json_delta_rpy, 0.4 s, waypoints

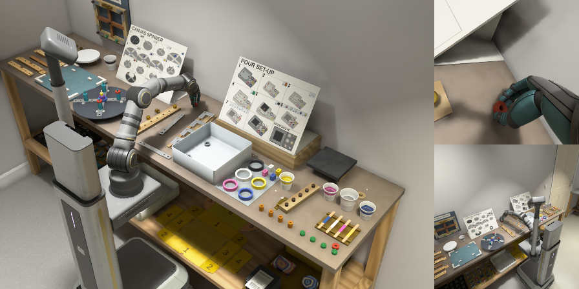R 636 125 872, 0 0 -100, 94 34 0, 18, tips 13 23 104, 20 53 105, 6 53 105. Base. Camera -900 -1357 2248, 60 52 -61, 65 -76 -1

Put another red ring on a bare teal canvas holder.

{"arm": {"position": {"x": -54.9, "y": 42.4, "z": 57.8}, "rotation": {"roll": 0.0, "pitch": -0.1, "yaw": 4.0}, "grip": 0.03, "thumb": {"thumb_x": 1.0, "thumb_y": 12.0, "thumb_z": -3.0}, "index": {"index_x": -1.0, "index_y": -6.5, "index_z": -1.5}, "middle": {"middle_x": -1.0, "middle_y": -6.0, "middle_z": -2.0}}, "base": {"forward": 0.0, "left": 0.1, "turn_left": 0.0}}
